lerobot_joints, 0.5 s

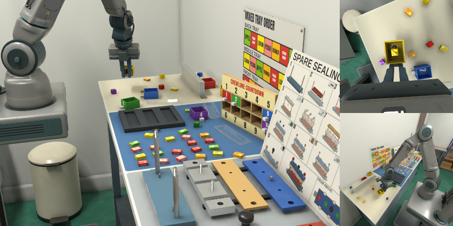R joints 14 27 47 130 -25 25 -24, 407 212 83, 6 21 -98, 96 -27 0, 13. Torso joints 505. Base. Camera 206 -1472 558, 20 91 -36, 97 -22 -3
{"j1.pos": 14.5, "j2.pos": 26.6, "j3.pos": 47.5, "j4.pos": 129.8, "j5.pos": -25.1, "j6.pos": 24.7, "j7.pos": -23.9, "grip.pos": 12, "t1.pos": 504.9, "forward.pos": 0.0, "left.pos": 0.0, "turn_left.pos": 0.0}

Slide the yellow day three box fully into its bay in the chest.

{"j1.pos": 36.1, "j2.pos": 26.9, "j3.pos": 47.0, "j4.pos": 128.0, "j5.pos": -22.0, "j6.pos": 26.9, "j7.pos": -31.9, "grip.pos": 6, "t1.pos": 504.5, "forward.pos": 0.0, "left.pos": 0.0, "turn_left.pos": 0.0}
